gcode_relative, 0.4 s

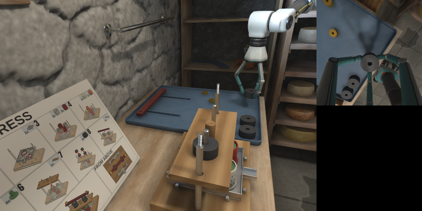R 433 -311 77, 0 0 -100, -100 8 0, 48, tips 0 -29 198, 28 16 199, -25 16 200. Base. Camera 531 621 453, 31 -85 -43, -95 -31 -6

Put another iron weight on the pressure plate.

G91 G1 X10.7 Y80.2 Z49.6 A-0.1 B0.4 C1.7 S33.4
